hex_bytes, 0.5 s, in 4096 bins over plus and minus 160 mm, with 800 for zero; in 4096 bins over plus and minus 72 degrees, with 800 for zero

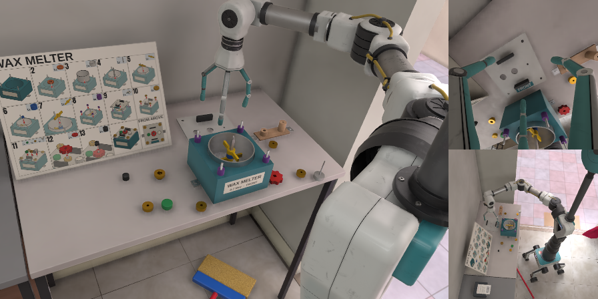R 81 667 1006, 1 100 0, 82 -1 -57, 140, tips 0 -77 200, 66 38 200, -66 38 200. Base. Camera 753, 8 64 77, 99 -13 0

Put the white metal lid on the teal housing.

7F980292F8017F681332E800800800800800800800800800800800800
